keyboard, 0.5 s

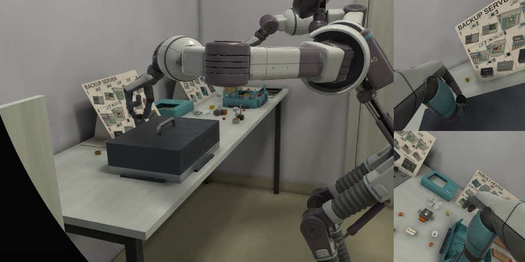R 250 311 2165, 0 100 0, -92 0 39, 119, tips 21 -28 143, 30 144 145, 6 145 145. L -233 375 1488, -4 100 1, 99 4 -13, 10, tips 22 -37 153, 23 -79 155, 9 -56 79. Base. Camera 1325, -1 29 96, 100 4 0

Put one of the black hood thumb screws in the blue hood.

L> a1 f10 s4 x10
